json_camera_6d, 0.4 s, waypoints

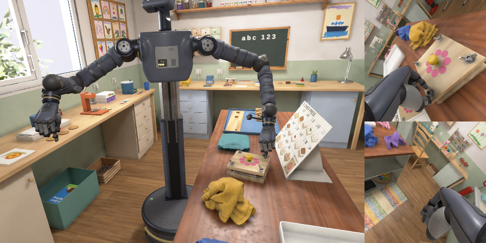R -486 64 878, 4 94 34, 6 33 -94, 0, tips 21 44 80, 17 48 125, 6 43 74, -10 40 66, -22 39 60. L 415 161 1136, 20 95 25, 53 -32 79, 6, tips 16 -32 124, 16 -62 125, 7 -44 71, -10 -41 64, -22 -39 58. Base. Camera 629, -5 -94 -34
{"right": {"position": [-0.486, 0.064, 0.878], "rotation": [0.997, -0.059, 0.046, 0.063, 0.334, -0.940], "gripper": 0.000, "thumb": [0.021, 0.044, 0.080], "index": [0.017, 0.048, 0.125], "middle": [0.006, 0.043, 0.074], "ring": [-0.010, 0.040, 0.066], "little": [-0.022, 0.039, 0.060]}, "left": {"position": [0.415, 0.161, 1.136], "rotation": [-0.825, 0.029, 0.564, 0.526, -0.320, 0.788], "gripper": 0.006, "thumb": [0.016, -0.032, 0.124], "index": [0.016, -0.062, 0.125], "middle": [0.007, -0.044, 0.071], "ring": [-0.010, -0.041, 0.064], "little": [-0.022, -0.039, 0.058]}, "base": [0.000, 0.000, 0.000]}

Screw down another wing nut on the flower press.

{"right": {"position": [-0.486, 0.065, 0.878], "rotation": [0.997, -0.059, 0.046, 0.063, 0.334, -0.940], "gripper": 0.000, "thumb": [0.021, 0.044, 0.080], "index": [0.017, 0.048, 0.125], "middle": [0.006, 0.044, 0.074], "ring": [-0.010, 0.040, 0.067], "little": [-0.022, 0.039, 0.060]}, "left": {"position": [0.414, 0.151, 1.131], "rotation": [-0.979, 0.130, 0.160, 0.106, -0.349, 0.931], "gripper": 0.008, "thumb": [0.015, -0.030, 0.124], "index": [0.015, -0.063, 0.125], "middle": [0.006, -0.044, 0.074], "ring": [-0.010, -0.041, 0.066], "little": [-0.021, -0.039, 0.060]}, "base": [0.000, 0.000, 0.000]}
